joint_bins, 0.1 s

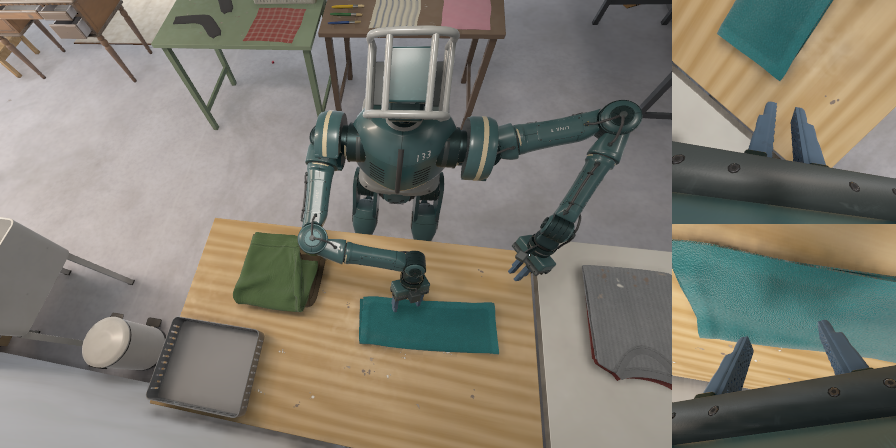R joints 77 3 -98 91 -126 83 67, 450 65 896, 37 -2 -93, -40 90 -18, 71. L joints 30 111 -52 131 93 -41 -40, 329 382 977, 33 -19 -92, -87 -44 -22, 18. Torso joints 439. Base. Camera 705 -2 2035, -41 -17 -90, -15 98 -11

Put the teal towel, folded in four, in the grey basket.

125 120 132 113 129 125 131 169 131 131 130 126 140 123 123 41 128 128 128 128
